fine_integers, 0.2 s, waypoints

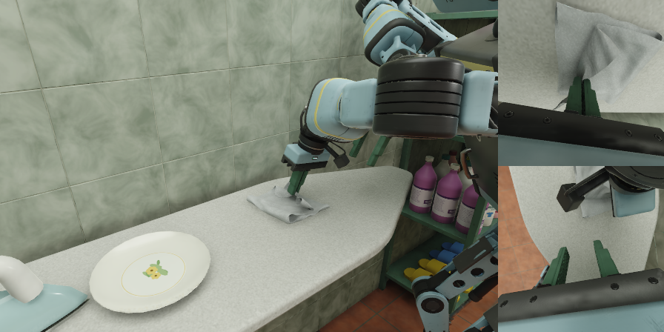R 378 65 1008, 36 18 -92, 70 -70 14, 40. L 537 67 912, 30 -5 -95, 69 70 18, 2. Camera 504 785 1287, 18 -90 -40, -98 -19 -3
37842,6541,100755,-27995,-12145,-6372,3989,53668,6659,91239,11039,26190,1008,210

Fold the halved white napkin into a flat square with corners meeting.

37849,6540,100769,-27993,-12147,-6377,3989,53641,6630,90437,11043,26175,987,329
